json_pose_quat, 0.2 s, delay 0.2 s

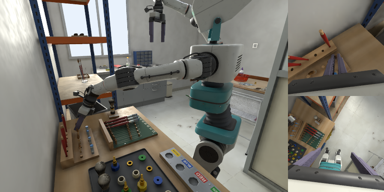R 440 -27 1338, 0 0 -100, 0 -100 0, 128. L 629 541 856, 38 33 -87, 65 -76 0, 12. Base. Camera -148 869 1316, 59 -73 -34, -78 -62 -2
{"right": {"position": [0.440, -0.027, 1.338], "rotation": [0.000, -1.000, 0.000, 0.000], "gripper": 0.128}, "left": {"position": [0.629, 0.541, 0.856], "rotation": [0.090, -0.905, -0.336, -0.243], "gripper": 0.012}, "base": [0.000, 0.000, 0.000]}

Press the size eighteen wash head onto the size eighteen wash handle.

{"right": {"position": [0.440, -0.028, 1.338]}, "left": {"position": [0.617, 0.548, 0.930], "rotation": [0.089, -0.906, -0.336, -0.242], "gripper": 0.000}}
